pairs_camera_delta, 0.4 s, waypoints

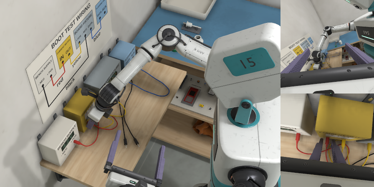R -202 121 1730, -35 47 81, 43 -68 59, 30. L -1 147 1231, 17 -70 70, 93 34 11, 128. Camera 1427, -1 -66 -75

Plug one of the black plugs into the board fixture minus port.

R: position x=+18 y=-16 z=-31 rotation rx=-0.1 ry=-3.0 rz=-4.1 | L: position x=+0 y=+0 z=+0
